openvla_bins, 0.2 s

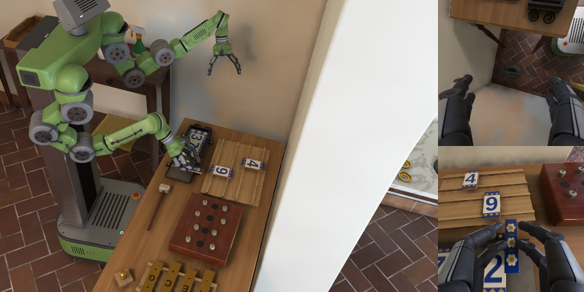R -111 79 1778, 59 68 42, -29 67 -68, 24, tips 18 -20 147, 18 20 147, -18 15 146, -18 -15 146. L 27 -372 2074, 8 83 56, -99 1 12, 126, tips 18 74 147, 18 -74 147, -18 -74 147, -18 74 147. Base. Camera 2209, 8 -70 -71

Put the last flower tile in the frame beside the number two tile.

101 139 121 127 127 127 50 128 128 128 128 128 128 128 128 128 128 128 128 128 128 128 128 128 128 255 128 128 128 128 128 128 128 128 128 128 128 128 128 128 128
